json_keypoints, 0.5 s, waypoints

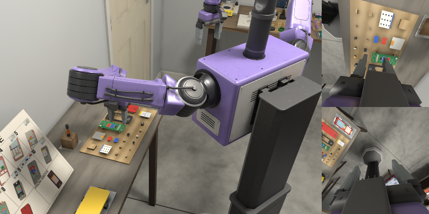R 401 -138 357, 0 0 -100, 0 -100 0, 94. L 426 294 93, 1 0 -100, 78 62 1, 46. Base. Camera -523 771 962, 64 -47 -61, -57 -82 3
{"right": {"points": [400.8, -138.6, 477.0, 400.6, -81.4, 357.1, 400.6, -195.4, 356.9]}, "left": {"points": [424.8, 294.6, 213.2, 452.3, 314.9, 93.4, 400.2, 273.7, 92.9]}, "base": [0.0, 0.0, 0.000]}

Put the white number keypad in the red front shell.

{"right": {"points": [400.5, -138.5, 477.0, 400.5, -81.5, 357.0, 400.5, -195.5, 357.0]}, "left": {"points": [373.9, 382.7, 178.4, 400.2, 403.5, 58.5, 347.8, 362.6, 58.4]}}
